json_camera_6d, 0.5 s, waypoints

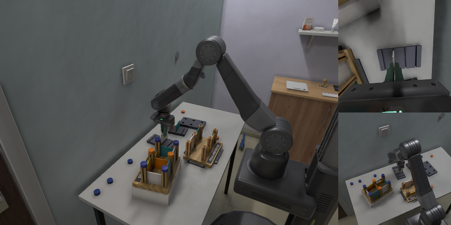R -28 121 1196, -1 88 48, -84 -26 47, 3. Base. Camera 747, 1 -88 -47
{"arm": {"position": [-0.028, 0.121, 1.196], "rotation": [-0.541, 0.396, -0.742, -0.841, -0.264, 0.472], "gripper": 0.003}, "base": [0.000, 0.000, 0.000]}

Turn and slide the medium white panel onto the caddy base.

{"arm": {"position": [0.021, 0.067, 1.171], "rotation": [-0.806, 0.277, -0.524, -0.592, -0.386, 0.707], "gripper": 0.004}, "base": [0.000, 0.000, 0.000]}
